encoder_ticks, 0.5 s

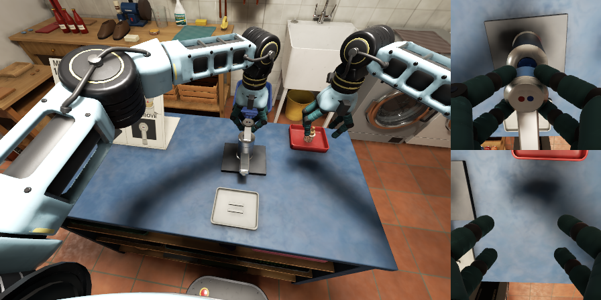R joints 96 38 -90 80 -86 94 -50, 551 -200 1056, 0 1 -100, 5 -100 -1, 58, tips 18 -37 131, 19 37 131, -19 37 131, -19 -38 131. L joints 101 3 -104 55 -73 87 -42, 557 6 1039, -2 2 -100, -4 -100 -1, 15, tips 20 15 128, 19 -16 129, -19 -17 130, -19 18 130. Torso joints 739. Base. Head 9 51. Camera 131 8 1433, 62 10 -78, 16 -99 0
3144,2478,1022,2957,1072,3119,1475,58,18,-37,131,19,37,131,-19,37,131,-19,-38,131,3201,2080,868,2674,1216,3037,1567,15,20,15,128,19,-16,129,-19,-17,130,-19,18,130,739,0,0,2048,2150,2628

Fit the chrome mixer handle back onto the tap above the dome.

3144,2496,1021,2958,1070,3124,1457,58,19,-37,131,19,38,131,-19,38,131,-19,-38,131,3186,2070,863,2665,1206,3018,1567,0,18,-8,116,19,22,103,-19,23,102,-19,-22,102,739,0,0,2048,2149,2628
